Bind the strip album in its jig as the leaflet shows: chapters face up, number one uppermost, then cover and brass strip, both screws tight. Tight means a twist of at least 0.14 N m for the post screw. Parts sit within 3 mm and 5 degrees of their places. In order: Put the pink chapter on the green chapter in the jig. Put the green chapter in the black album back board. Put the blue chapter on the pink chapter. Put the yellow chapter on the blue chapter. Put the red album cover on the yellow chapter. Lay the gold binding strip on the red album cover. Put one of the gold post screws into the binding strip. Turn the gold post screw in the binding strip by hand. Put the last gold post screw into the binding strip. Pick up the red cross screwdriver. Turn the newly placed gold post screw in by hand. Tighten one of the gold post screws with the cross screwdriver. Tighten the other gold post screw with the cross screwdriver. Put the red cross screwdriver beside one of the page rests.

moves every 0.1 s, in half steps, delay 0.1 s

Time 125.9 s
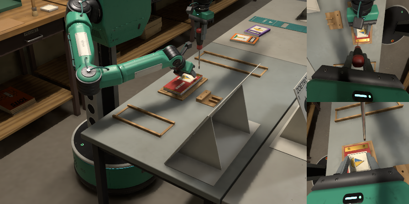C533 R542720648541571558582500442055e436686575 L552676652500600500436500577028e589615738

hold
R499502502 L497508500500500503500
R499504502 L497518500499500504500
R499504502 L497522500499500504500
R499504502 L497518500499500504500
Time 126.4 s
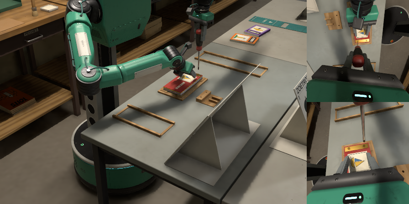C533 R542721648541571558582500442055e436686575 L552678652499600500436499577028e590616737

R499504502 L497512500
R497504500 L499508502
R497504500 L500506503
R499504502 L502504504
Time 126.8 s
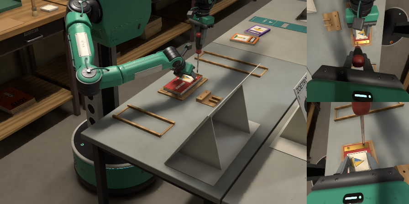C533 R542722648541571558582500442055e436687575 L551681652497600499436498577028e591618737

L502504504
R499500502 L501504506
L499504504
L500504503
